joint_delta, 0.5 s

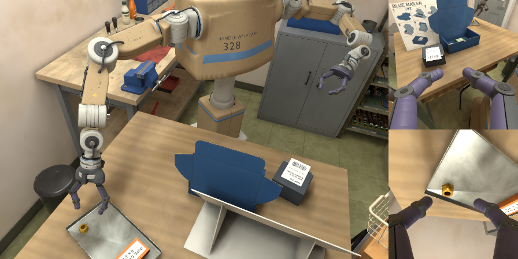R joints 82 83 -116 64 -33 0 30, 338 -754 76, 35 -31 -89, 67 75 0, 63, tips 0 -40 146, 0 39 147. L joints 54 76 -68 108 -27 38 146, 377 229 254, 20 -92 -35, -98 -21 0, 28, tips 0 22 146, 0 -23 146. Torso joints 653. Base. Camera 915 -735 887, -62 39 -68, 50 86 4

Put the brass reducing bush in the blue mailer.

R469459459404596546526501t500500500i500501500 L500501500501500500500501t500500500i500500500 B500500500
